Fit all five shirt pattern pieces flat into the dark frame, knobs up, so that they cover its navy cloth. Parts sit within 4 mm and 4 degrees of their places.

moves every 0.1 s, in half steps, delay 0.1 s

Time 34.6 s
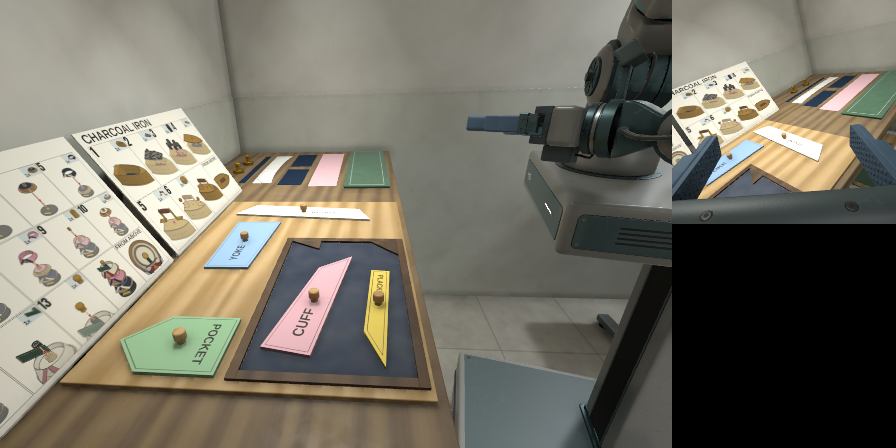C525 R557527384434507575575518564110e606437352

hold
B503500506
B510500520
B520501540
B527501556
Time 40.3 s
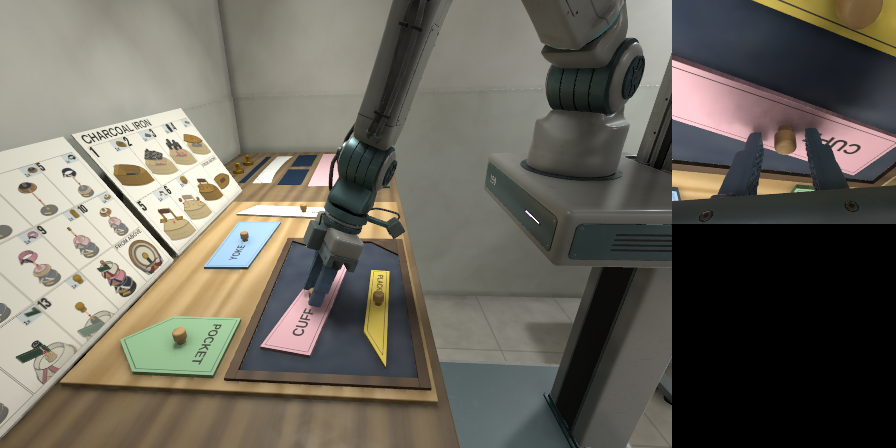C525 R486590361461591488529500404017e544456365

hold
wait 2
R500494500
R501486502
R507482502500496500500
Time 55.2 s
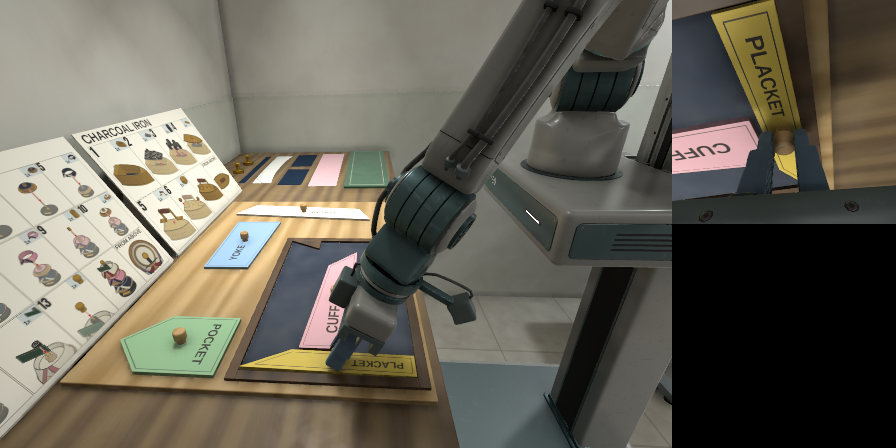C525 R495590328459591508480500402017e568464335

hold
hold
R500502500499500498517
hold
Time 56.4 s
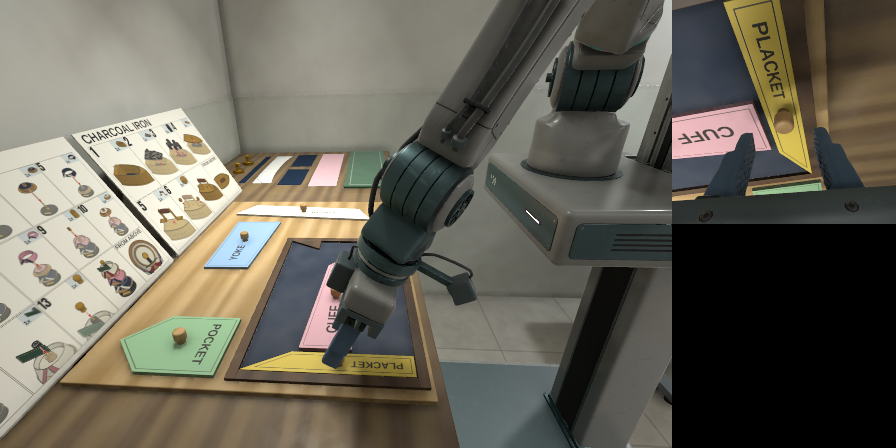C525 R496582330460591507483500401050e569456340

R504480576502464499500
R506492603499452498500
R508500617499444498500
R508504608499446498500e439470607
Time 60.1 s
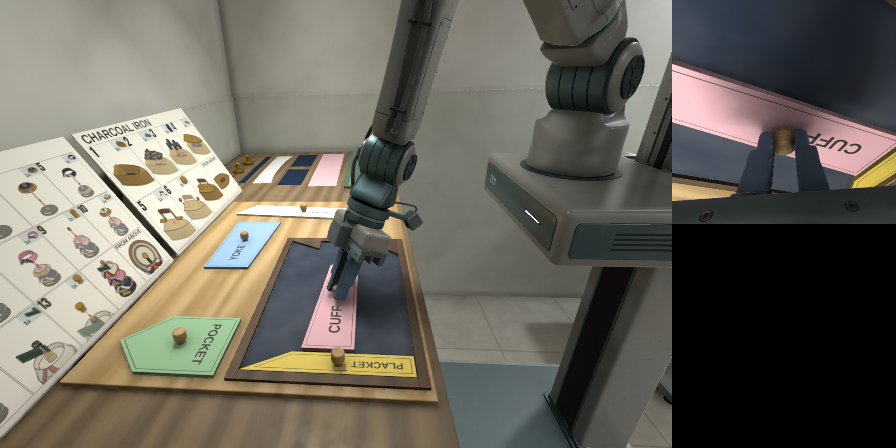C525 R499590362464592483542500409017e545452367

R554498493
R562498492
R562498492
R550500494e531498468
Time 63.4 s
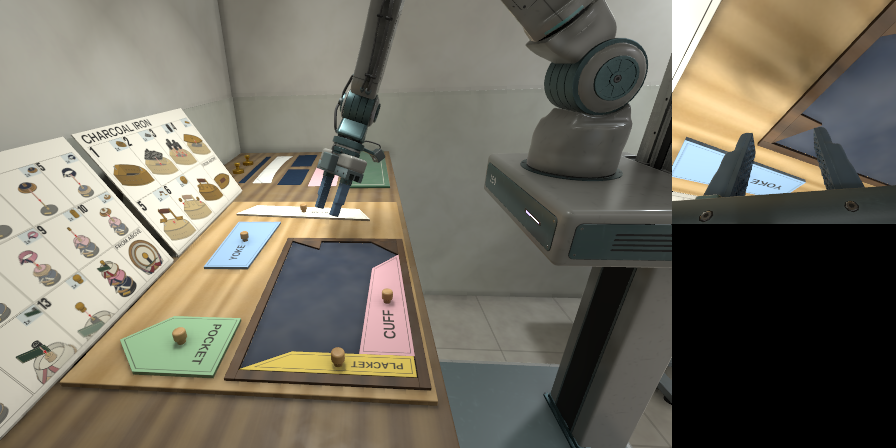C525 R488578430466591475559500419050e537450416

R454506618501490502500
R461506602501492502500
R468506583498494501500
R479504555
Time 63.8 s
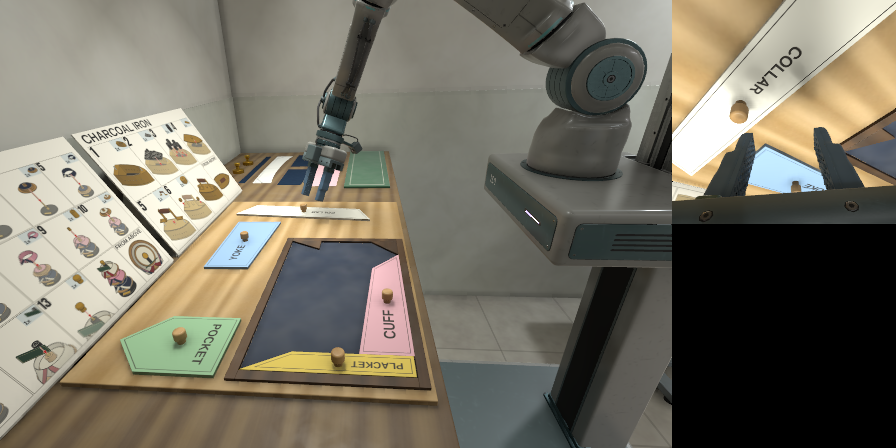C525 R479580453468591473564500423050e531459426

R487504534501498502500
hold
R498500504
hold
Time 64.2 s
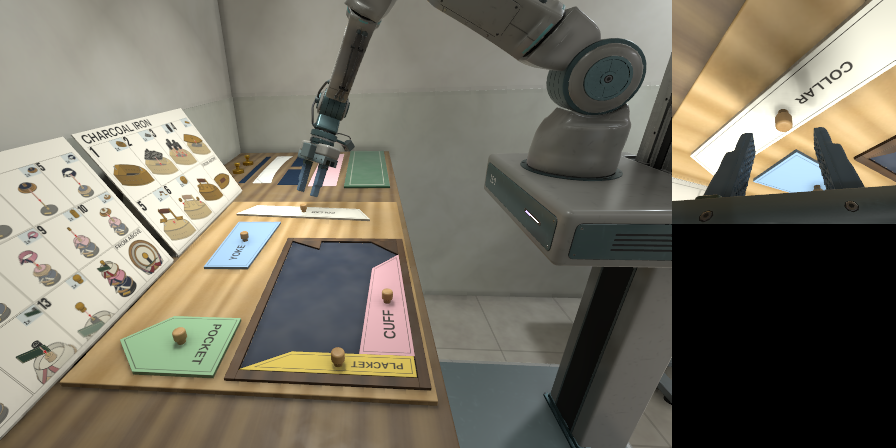C525 R476580459468591472565500424050e530462429

hold
R496510495
R491520492
R488534489
R487540488
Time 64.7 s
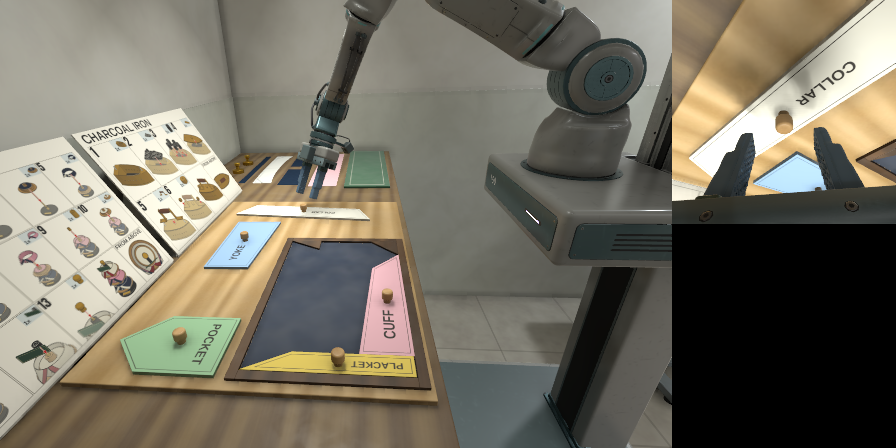C525 R475583458468591473565500424050e529464429

R488536486
R489526491
R495514497
R499506498
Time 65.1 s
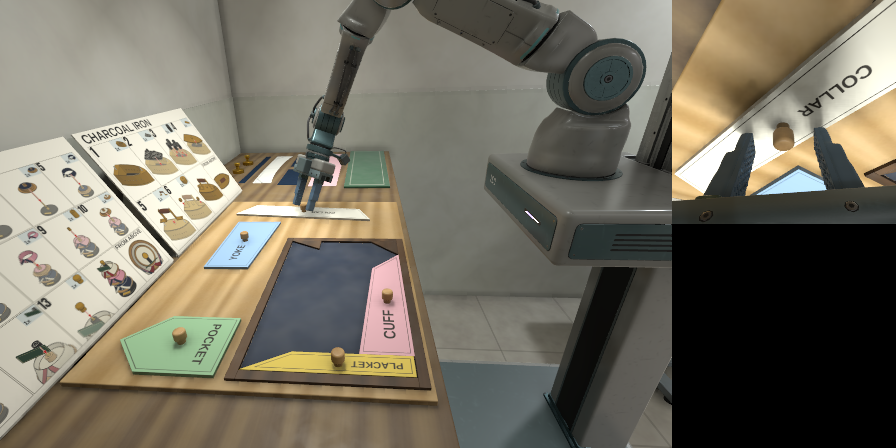C525 R473590456468591472565500424050e526469429

hold
R500498500500500500460
R500498500500500500460
R500500500500500500460
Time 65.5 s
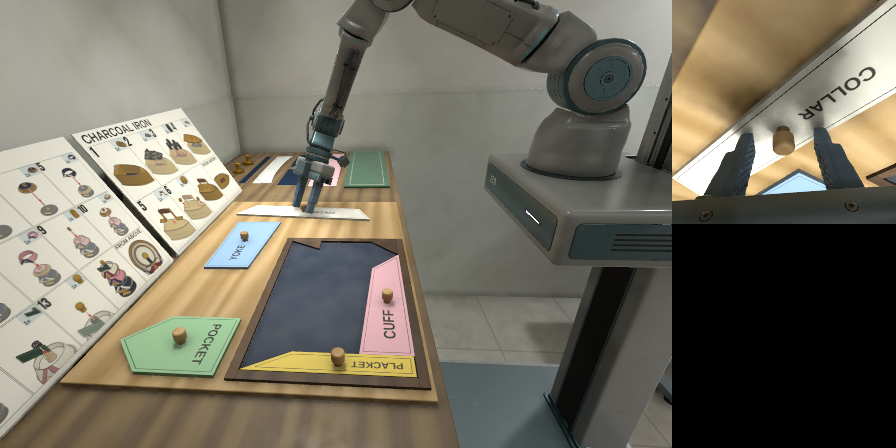C525 R473590456468591473565500424050e526469429

hold
R500500500
R500500500500500500461
hold
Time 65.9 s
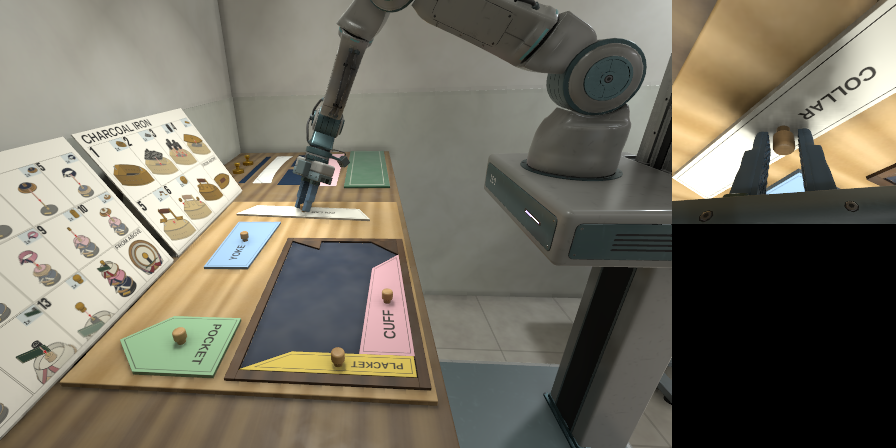C525 R473590456468591473565500424017e526469429

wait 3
R500488500
R502476499
R499462490500506500500
R499458477500512500500
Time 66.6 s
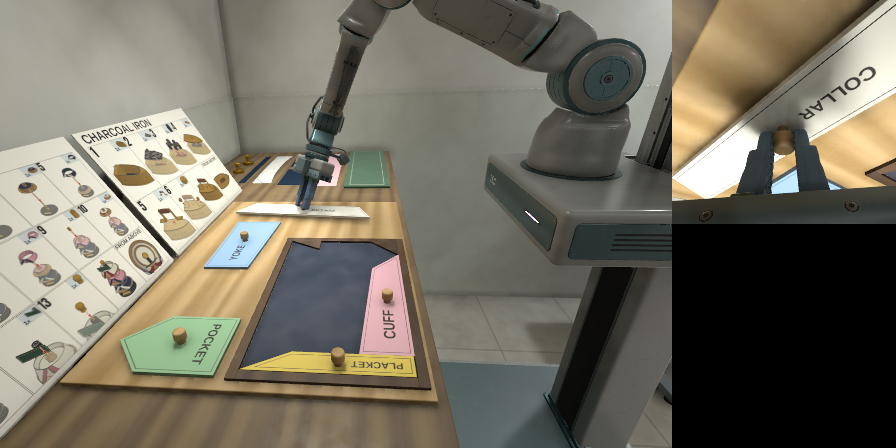C525 R473587456468591473565500424017e528466427

R501460455500522500500
R501470433499532498500
R500484408499544498500
R499494391500554500500
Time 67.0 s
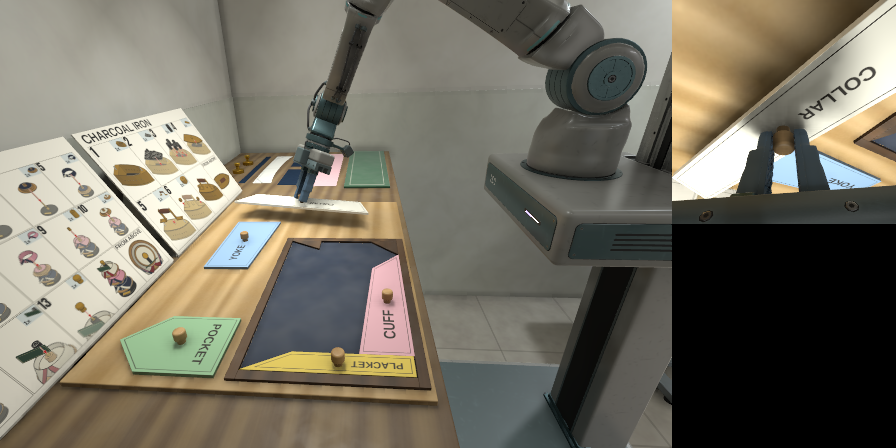C525 R473580442462590481545499410017e532456416

R501500381500560500500
R503500377500560500500
R504500375500560500500
R504500375500560500500
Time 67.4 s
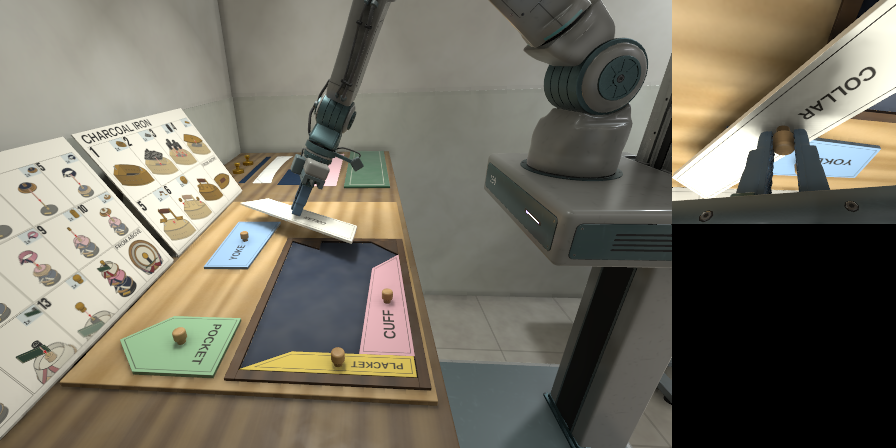C525 R473580420457590496508500400017e536450397

R504504375500562500500
R503510377500562500500
R502516380500560500500
R504520384498558501500e515534413
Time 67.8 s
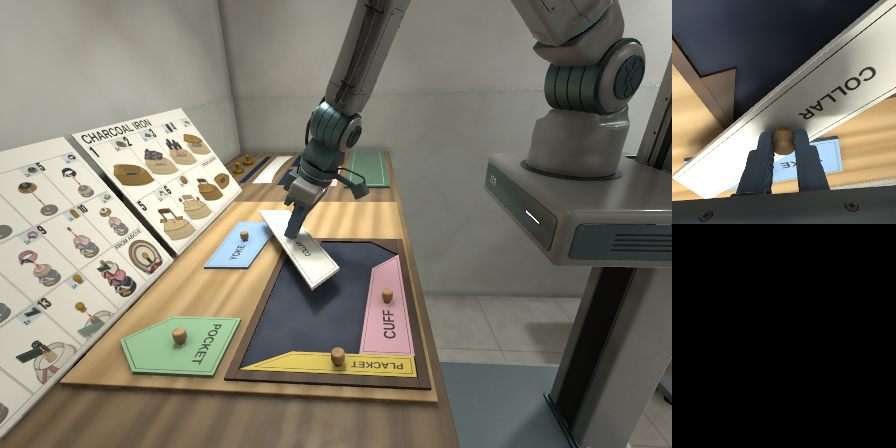C525 R474581394460590516464500407017e541453373

R504522400498550501500e507536434
R502522419500540500500e501536449
R501518446499528498500e500528466
R501512467498516501500e500520479
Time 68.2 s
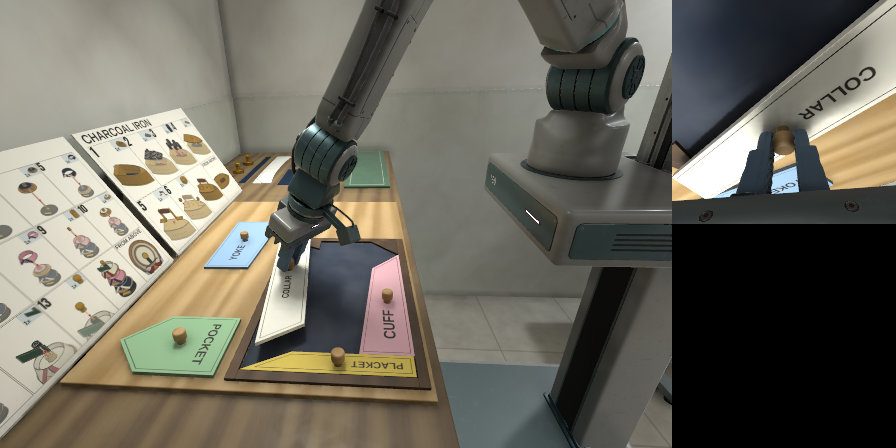C525 R474586374468590528434500424017e542460361

R501504486498506501500e499510490
R502500496500502500500
hold
R498500501
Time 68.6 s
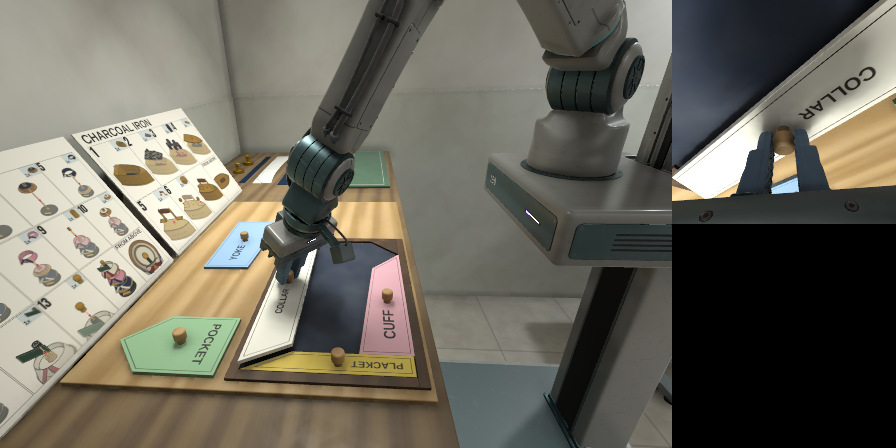C525 R474587372469590529431500428017e542462360

hold
R500500500499500498500
R502502499497500497500
R500502500
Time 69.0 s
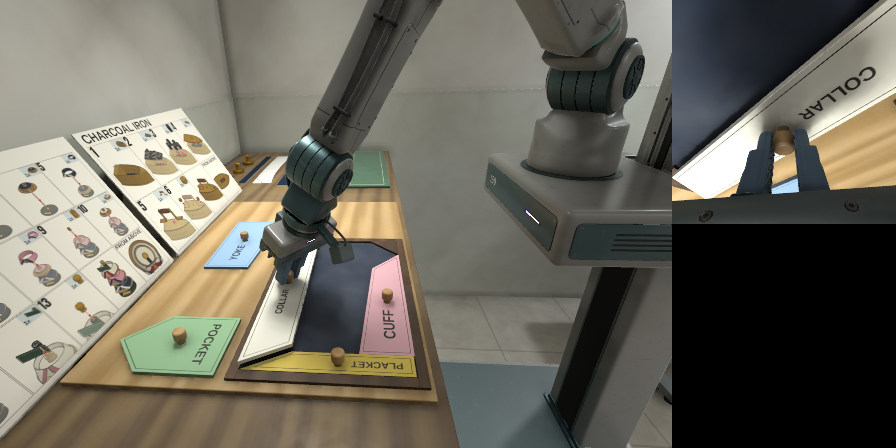C525 R474587372470591529431500428017e542461361

R500504500500502497500
R502508499
R501512502
R498508504
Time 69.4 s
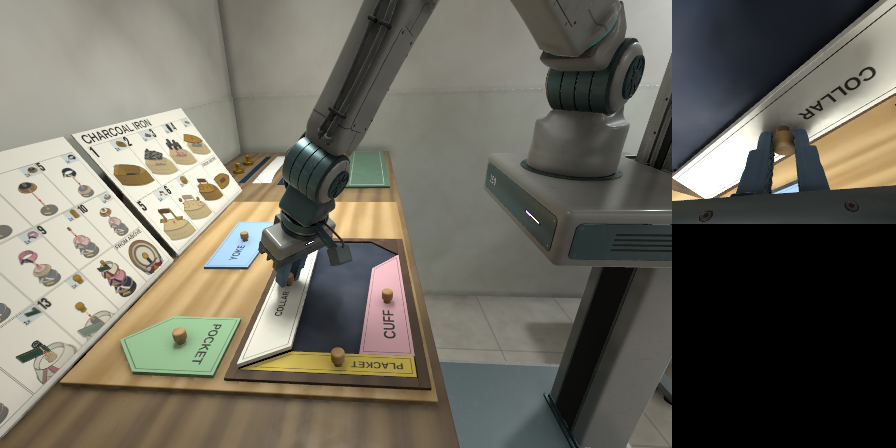C525 R474589371471591529430501429017e541463361

R495504507
R497502505501500502500
R497504505503500503500
R497506503
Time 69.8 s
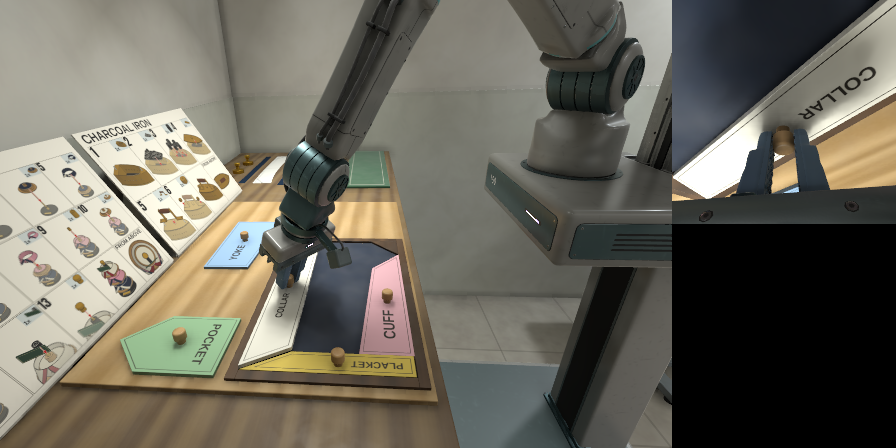C525 R474590372471591530430501429017e540464360

R497506500
R497504500500500503500
hold
hold
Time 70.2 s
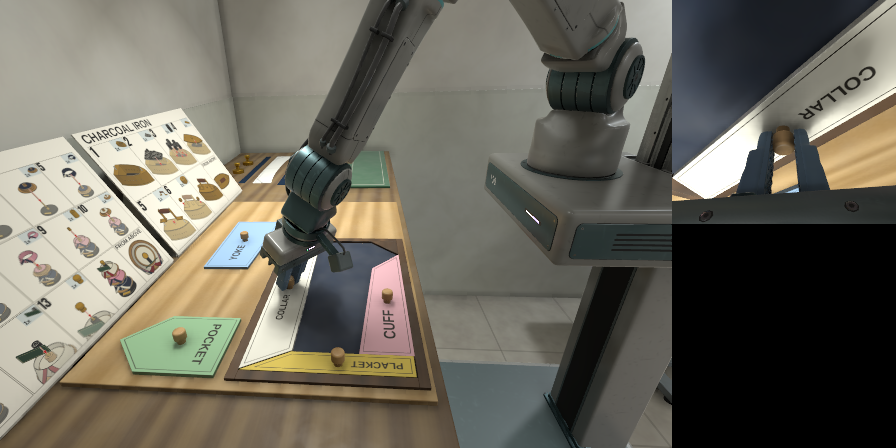C525 R474590372470590530430501429017e541464359

R500500500500500500500
hold
hold
hold
R498500501500500500516
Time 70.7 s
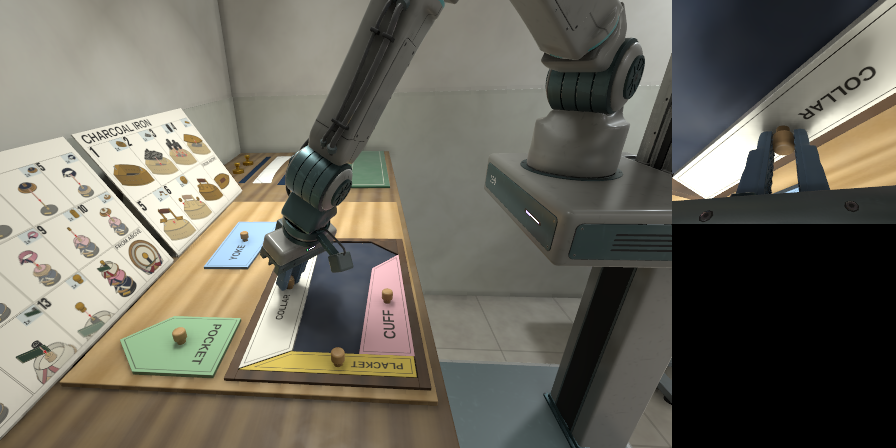C525 R474590372470590530430501429017e541464359

hold
hold
hold
R500498500500500500517
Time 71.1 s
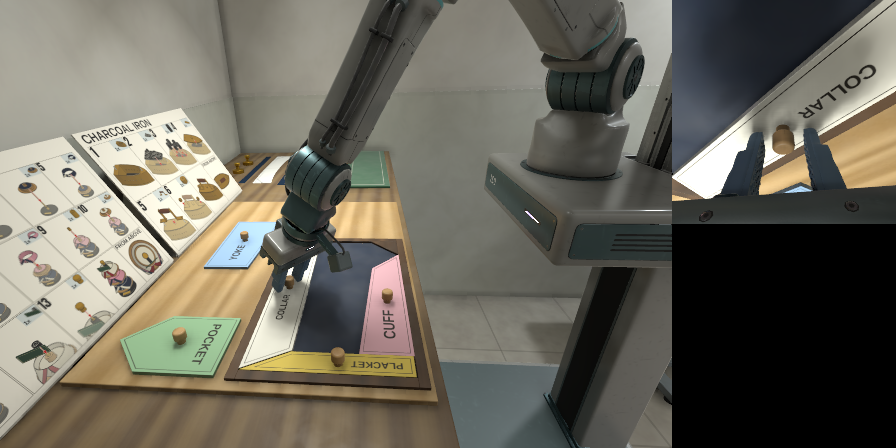C525 R474590372470590530430501429046e541464359

R500482500
R498460501
R494452508500494500500
R488458520500488500500
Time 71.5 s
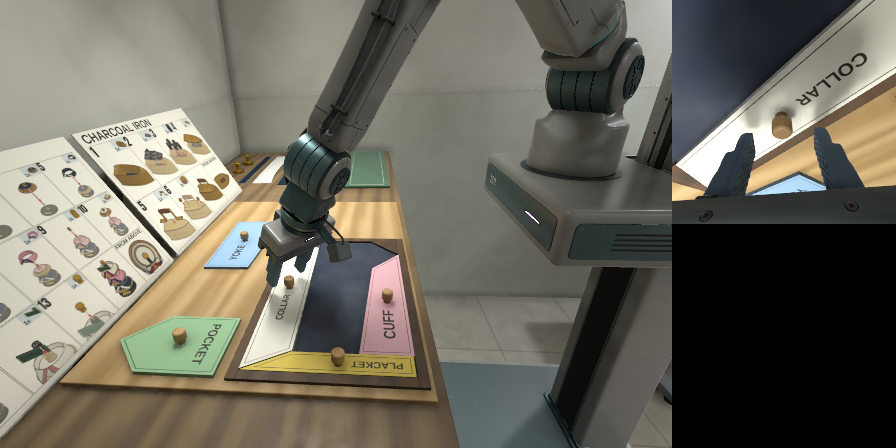C525 R474584373469590530431500428050e543460362

R475468542500476500500
R462476564500464500500
R449486588500448500500
R438496606500436500500
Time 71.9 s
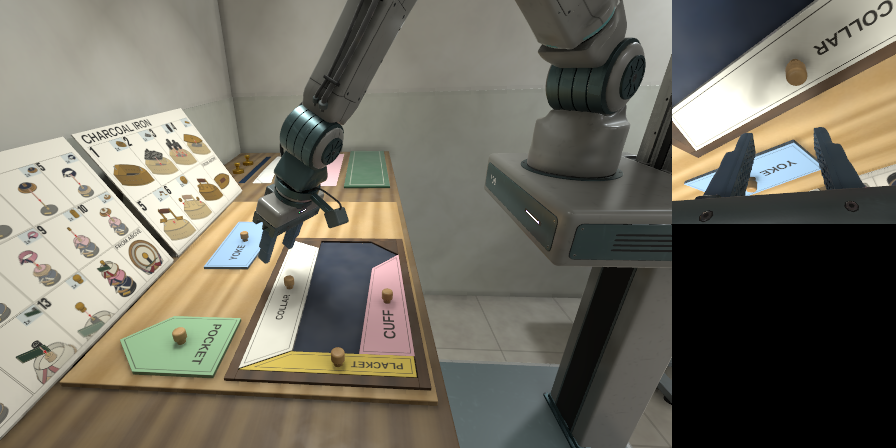C525 R465579388462590519457501410050e539454375

R439502607498436501500
R444502598498442501500
R451504587498446501500e474518667
R454506581498452501500
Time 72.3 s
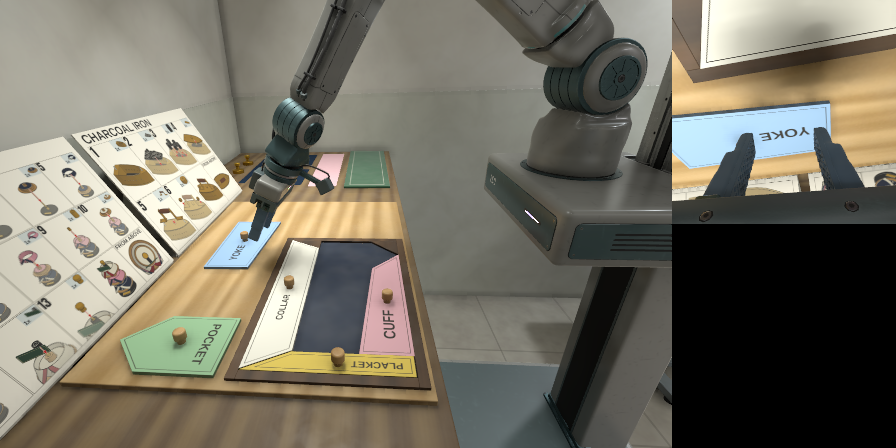C525 R454579406457590503493500400050e531456408

R460508573500458500500
R470502557500468500500
R482500534498480501500
R493500514498490501500
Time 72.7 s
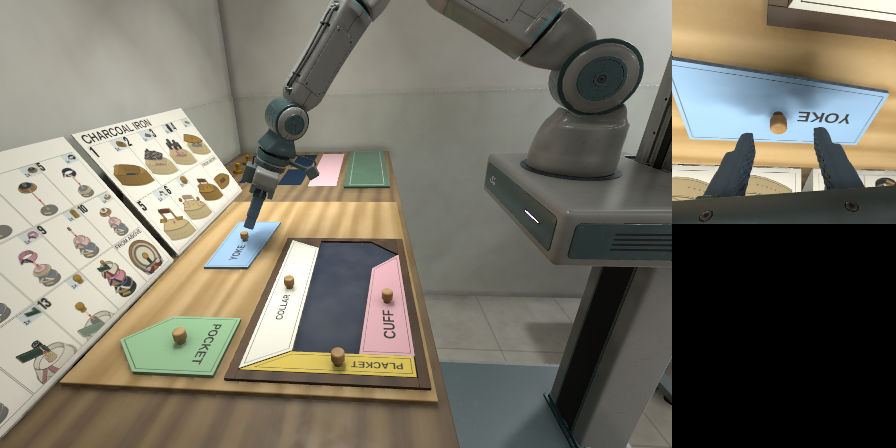C525 R448580418458590493517500401050e531463435

hold
hold
R500500500
R497502500
R493512498
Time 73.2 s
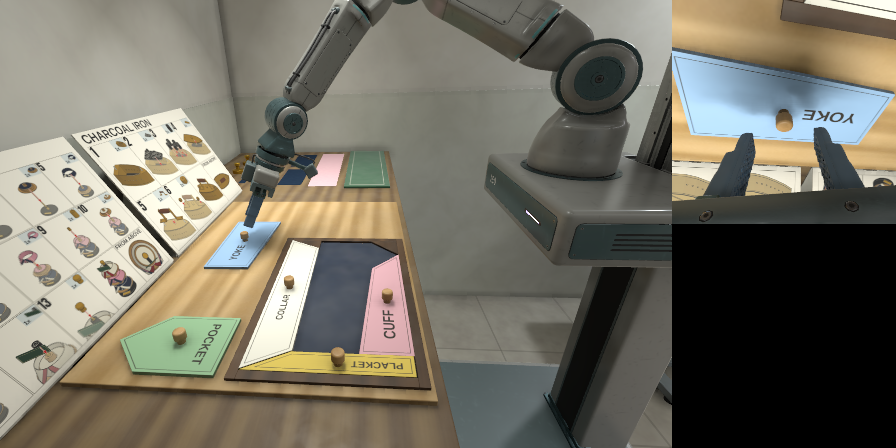C525 R448580418458590492518500402050e532464437

R490522495
R486534496
R482538497
R483536496
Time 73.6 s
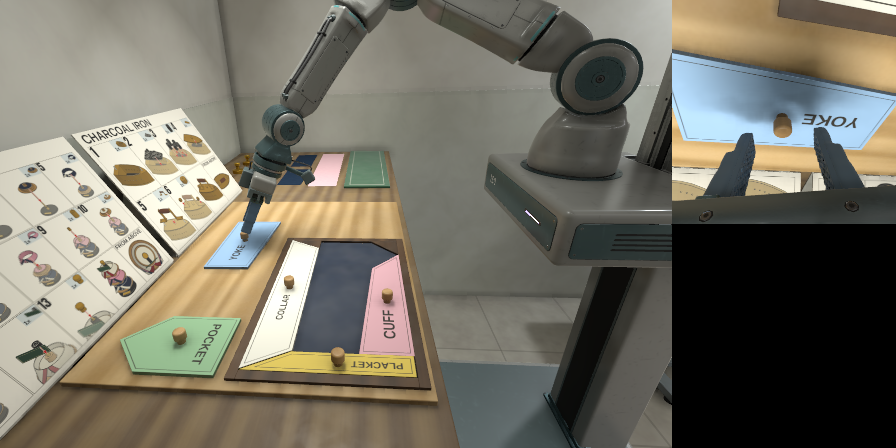C525 R445585417458590492518500402050e528470436

R488526495
R494514500
R498504501
hold
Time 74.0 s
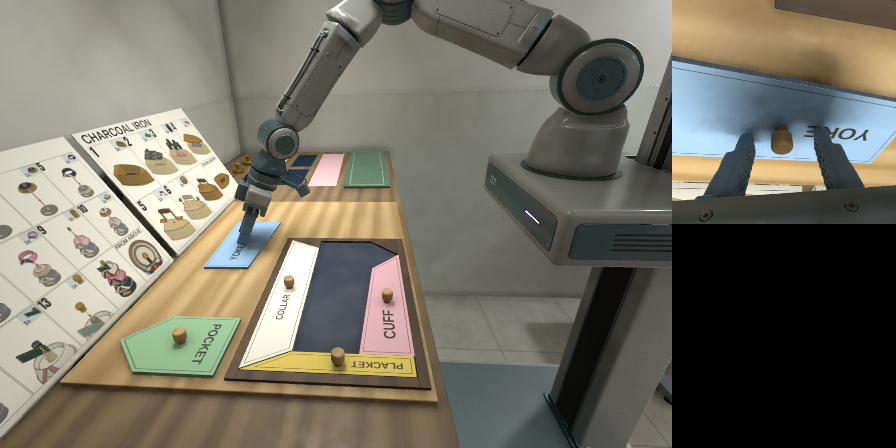C525 R443590417458590492518499402050e526473435

R502500499500500500460
R500500500500500500460
R500500500500500500460
R500498500500500500480
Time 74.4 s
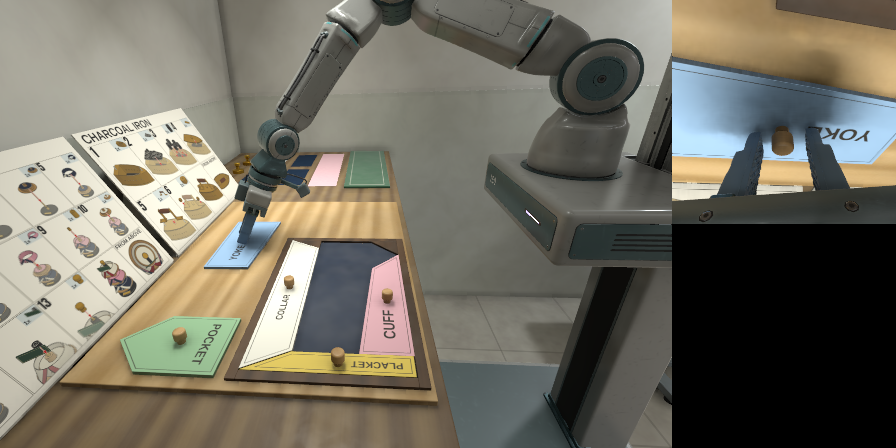C525 R443590417458590492518500402017e526473435

hold
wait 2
R500490500
R502478499
R508464494
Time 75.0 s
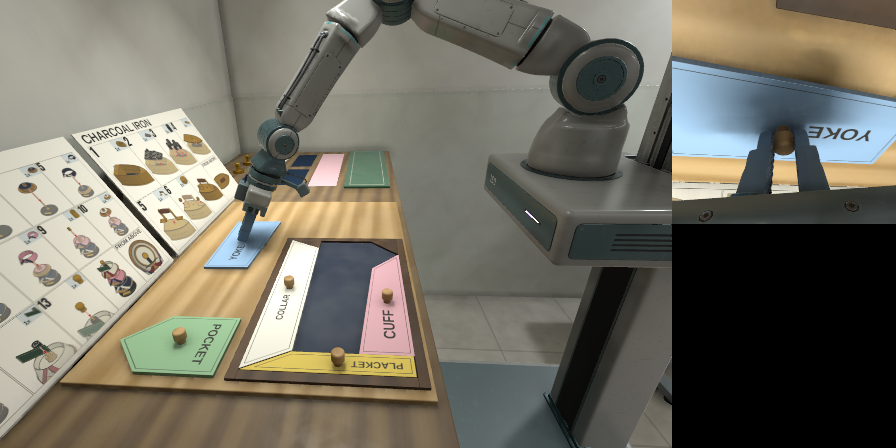C525 R443589417458590492518500402017e527472435

R515456484
R531458466
R548468446
R565484426499500498500
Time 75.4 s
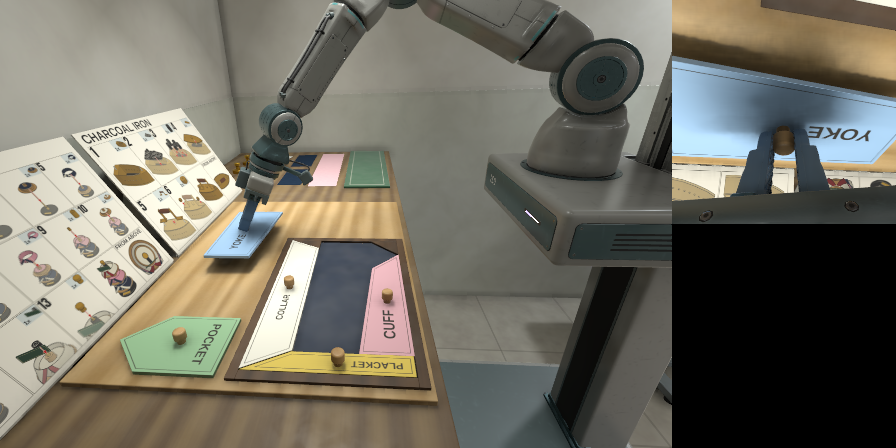C525 R449580410458590492518499402017e531462429

R578494413
R585500406
R589500403
R590500402
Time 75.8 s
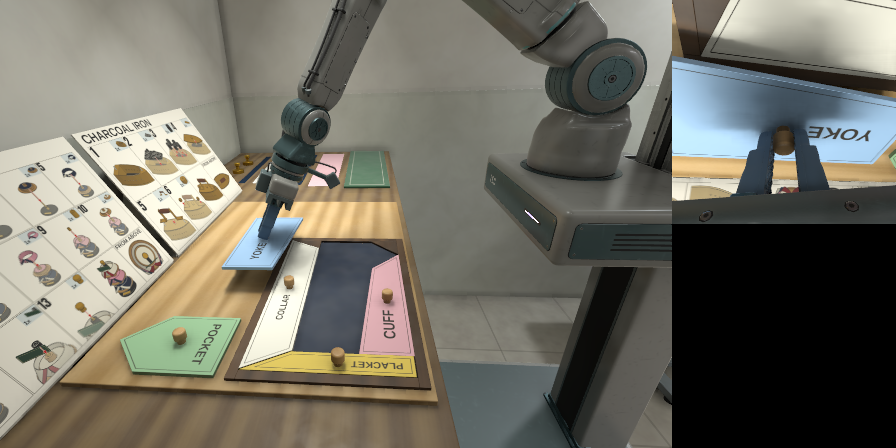C525 R464580393458590491518498402017e535451403

R589498403500502500500
R587498405
R584500407
R573506422
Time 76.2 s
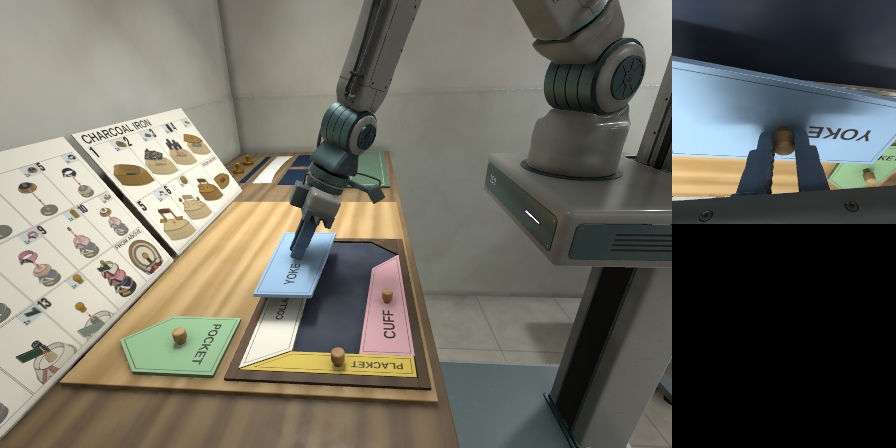C525 R483579373458590491517498401017e546447376

R559510437
R539516456
R525520474e515518450
R511522488e504522465
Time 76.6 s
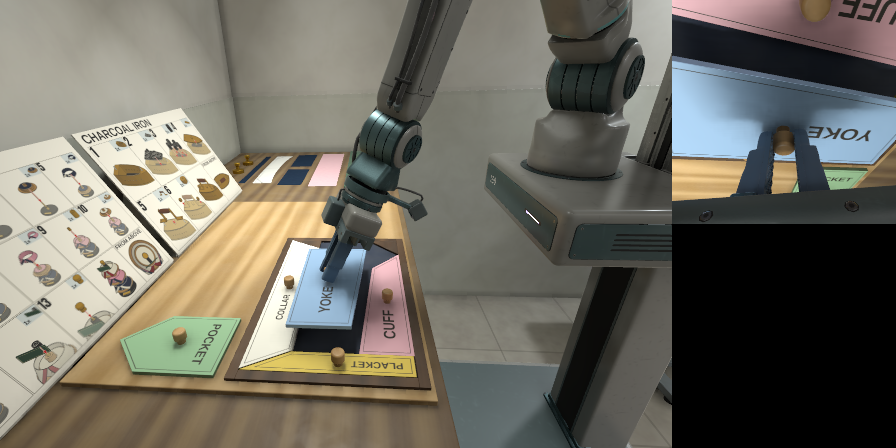C525 R493582361458590491517498401017e552449363

R505522496e496520477
R500518500e492516491
R500512500e495510494
R500506500e497506497
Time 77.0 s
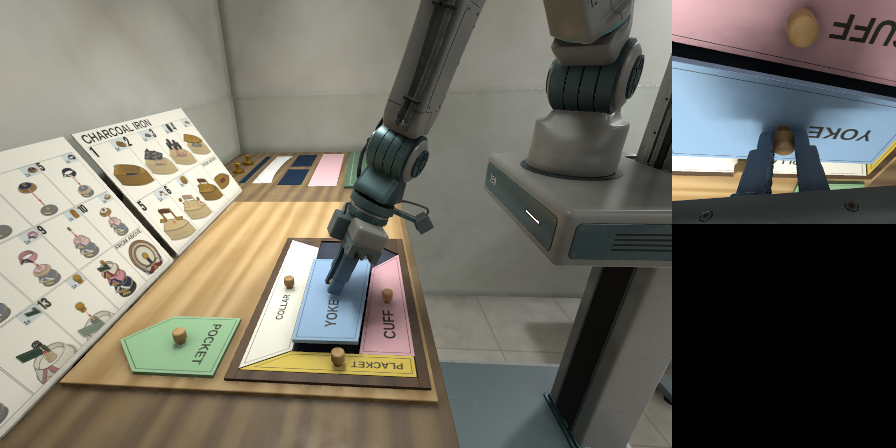C525 R494586361458590491517498401017e551452360

R500500500501500502500e499502498
hold
hold
R500500500
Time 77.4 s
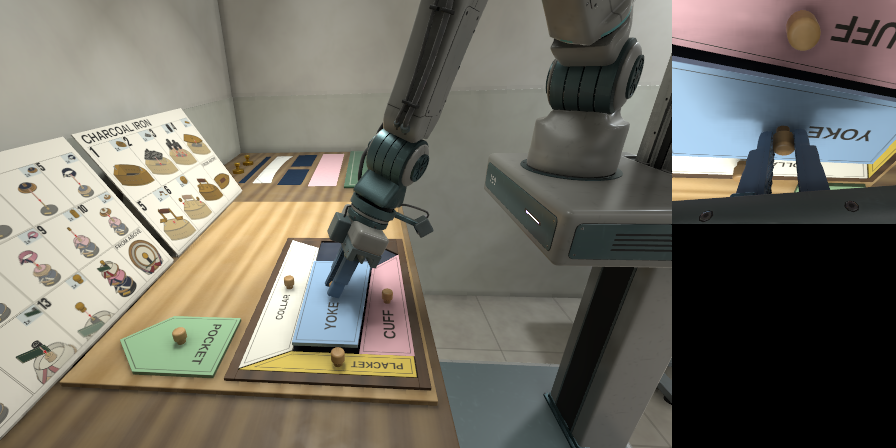C525 R494587360458590492517499401017e551452359

hold
R500502500499500496500
R501504502499500490500
R500504503499500490500
R501504502499500493500
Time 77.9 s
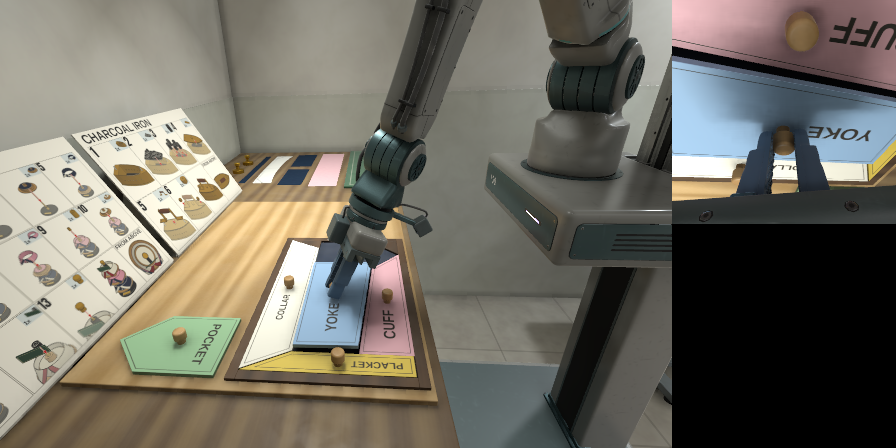C525 R494587361462592492517498401017e548451364

R502508499
R500510500
R497508497
R496504495
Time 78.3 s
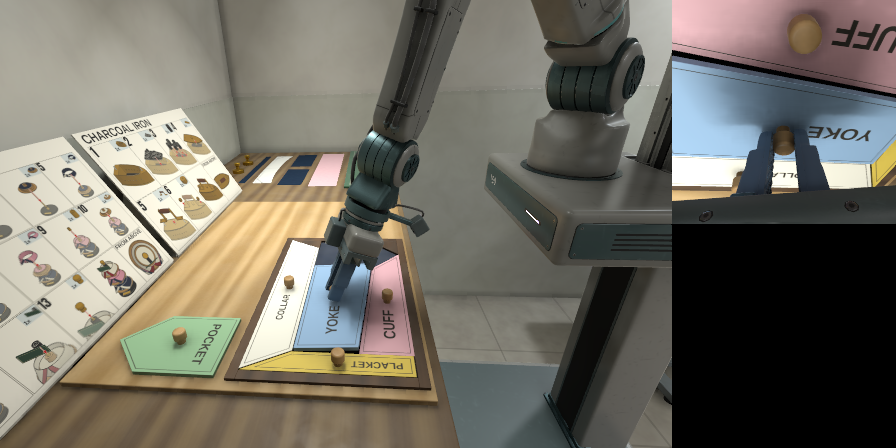C525 R494589361463593491517497401017e547453365

R499504496501500504500
R500504497502500509500
R499504498501500510500
R499504498501500507500
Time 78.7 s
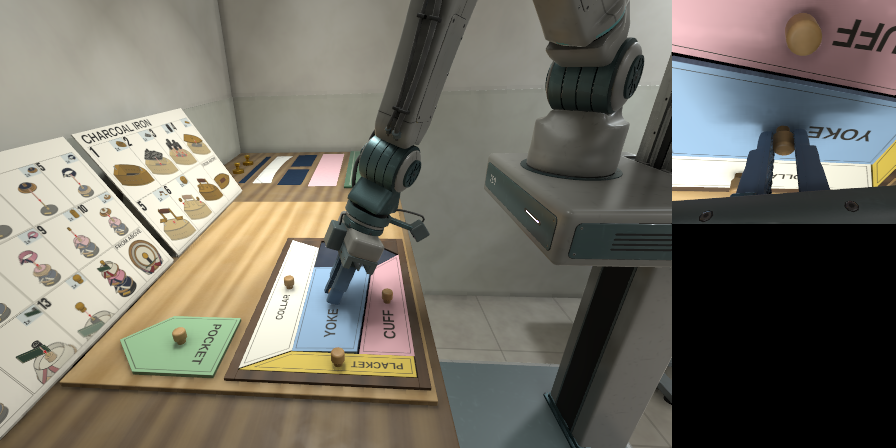C525 R494590360459591492516499401017e549455359

hold
hold
hold
R500500500
hold
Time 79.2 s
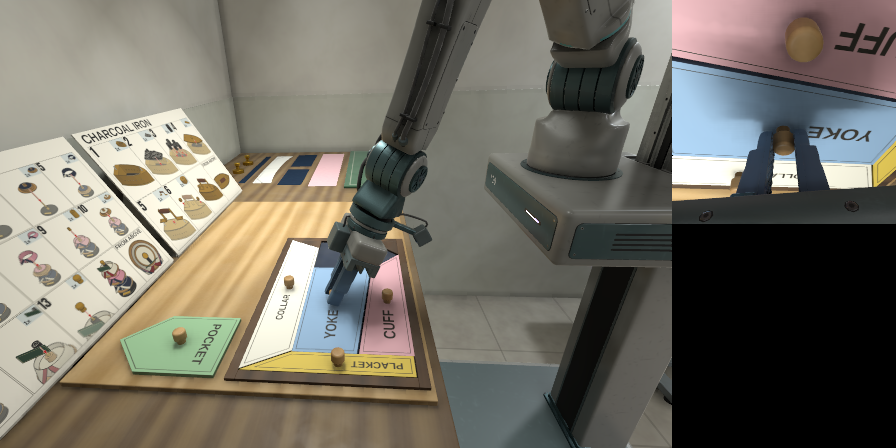C525 R494590360458590493516500401017e550455357

hold
hold
R500500500500500500516
hold
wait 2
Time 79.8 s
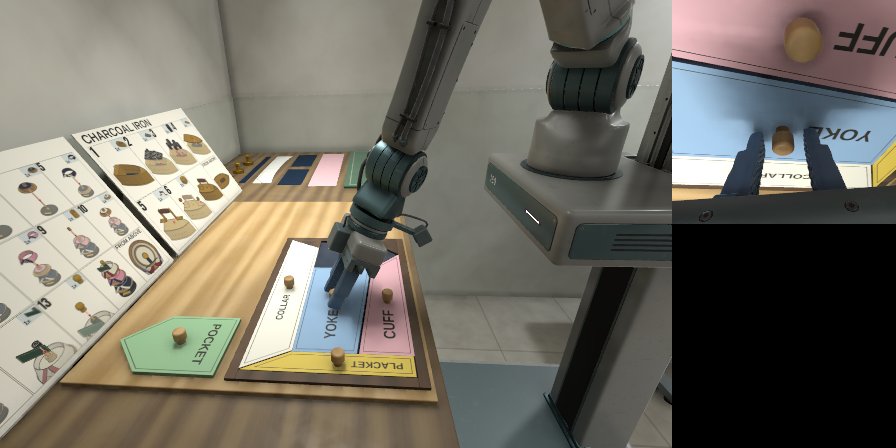C525 R494590360458590493516500401033e550455357

R500492500500500500517
R500470500498498501500
R499454498
R490452498500494500500
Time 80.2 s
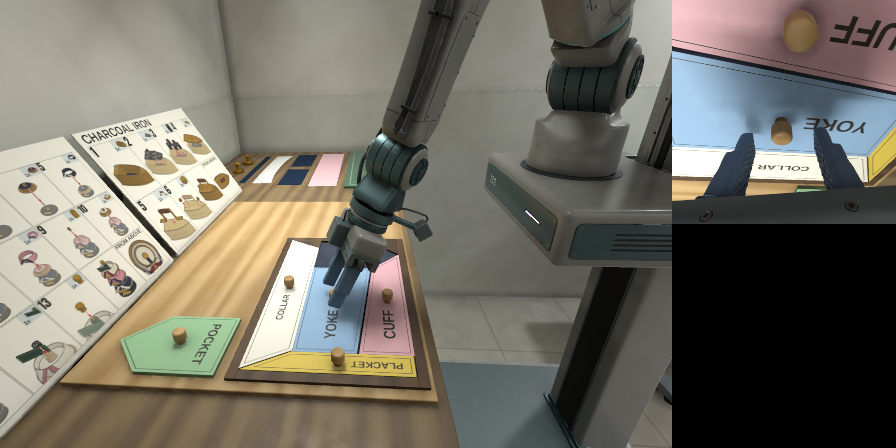C525 R494584360458590492518499402050e552451360

R477462491499484498500
R461474486499472498500
R449482483500462500500
R441490480500458500500
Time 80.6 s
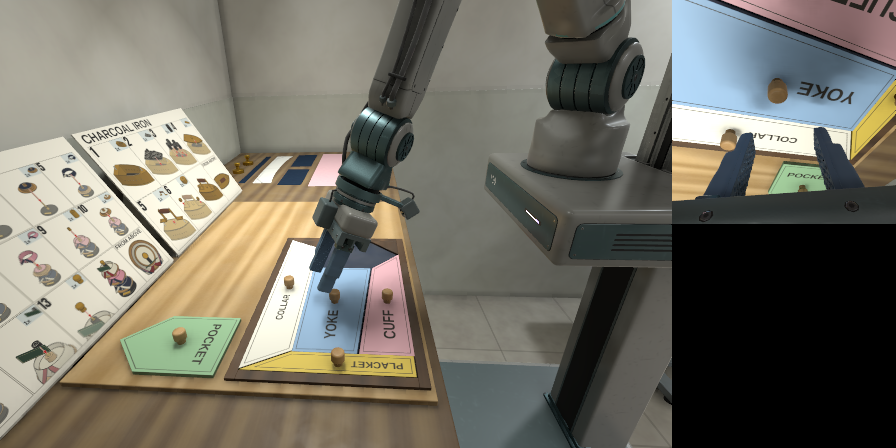C525 R487579357460590484535499406050e547447373

R439496478500456500500
R438500479500456500500
R438500479500454500500
R435498479500454500500e430578652
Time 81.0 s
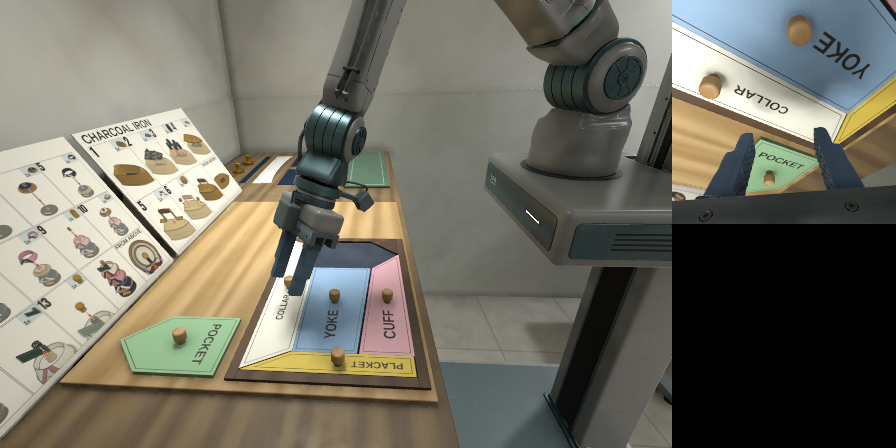C525 R474579353467591474563500422050e533454400

R427498479497450500500e437600633
R420502471497440500500
R413504469498434501500
R410504472498434501500
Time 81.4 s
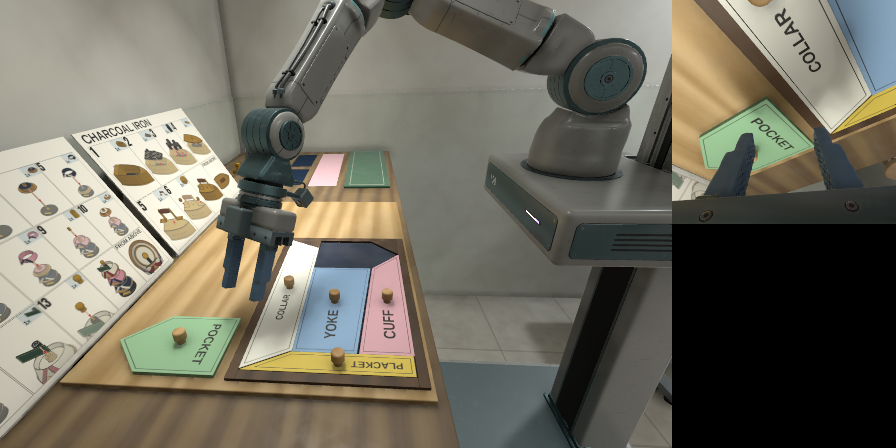C525 R457579348481591462589500454050e520479423

R420506474498440501500
R434508478498450501500
R451506486500462503500
R469504492500476503500
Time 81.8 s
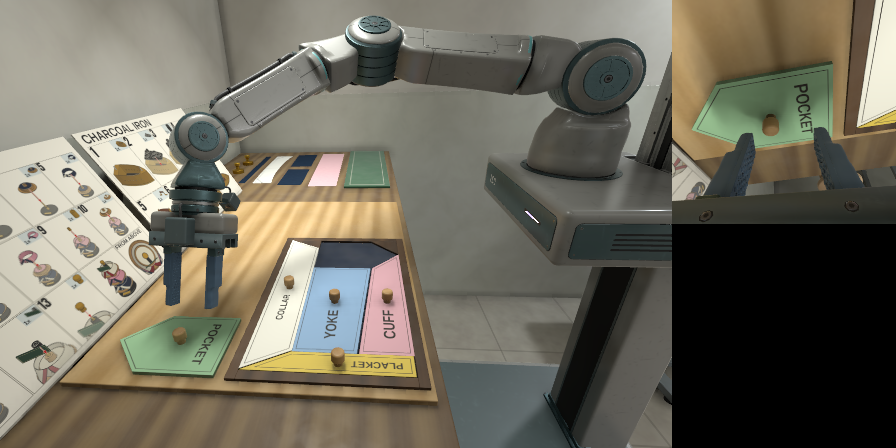C525 R442580343496590457599499490050e514502417

R483502496501486502500
hold
hold
R500498500
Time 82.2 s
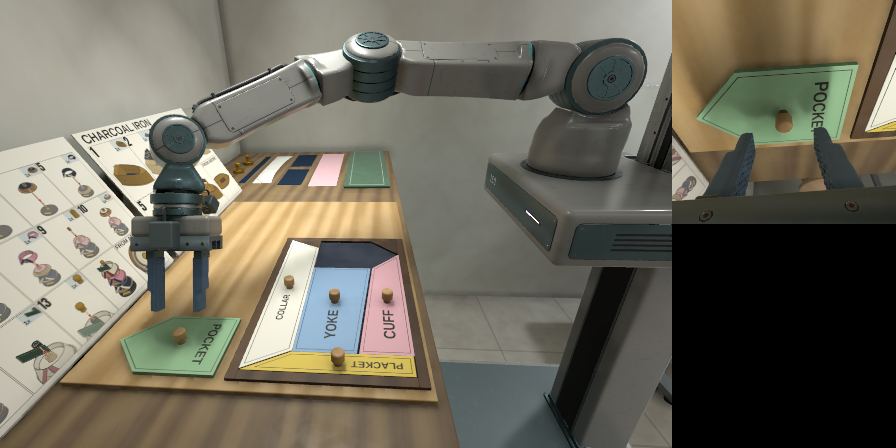C525 R440580343498590457600500496050e513506413

hold
hold
R500510494
R499520490
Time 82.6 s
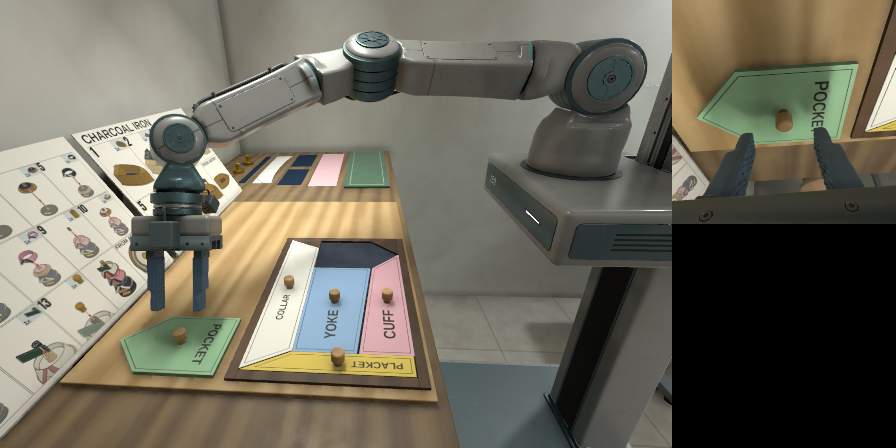C525 R440581342498590457600500496050e513506413

R500534484
R499538480
R500536482
R500526487
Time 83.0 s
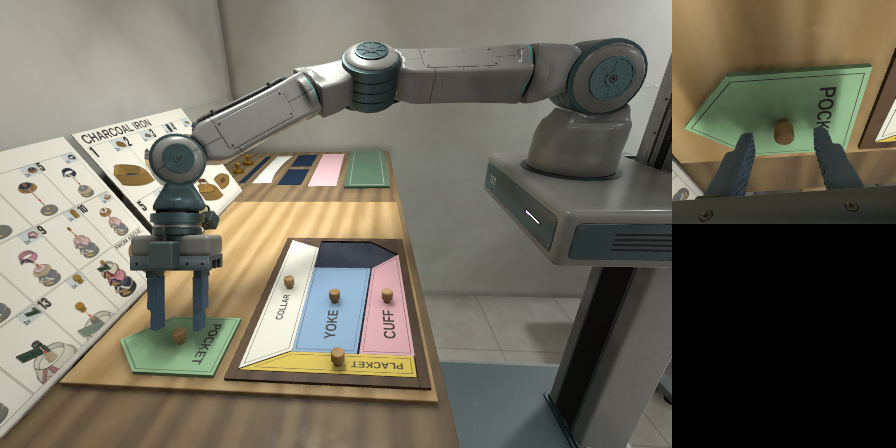C525 R440589338498591458600500496050e513511408

R500514494
hold
hold
R500500500500500500460
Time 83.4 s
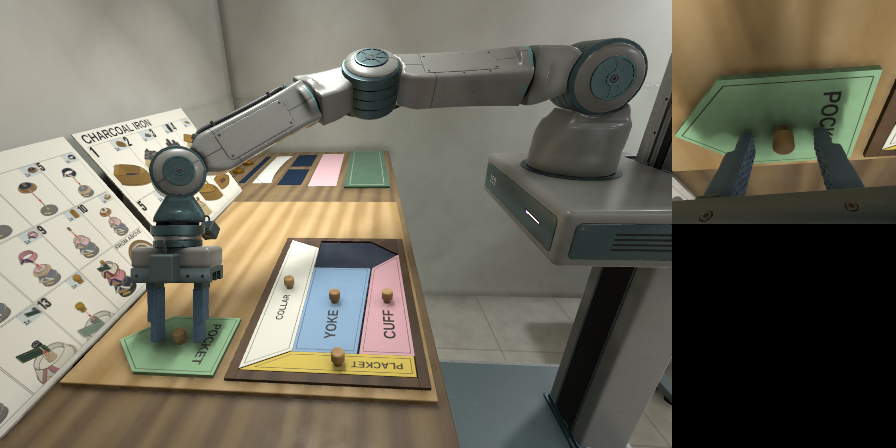C525 R440590338498590457600500496050e513512407

R500500500500500500460
R500500500500500500461
hold
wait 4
R500488500
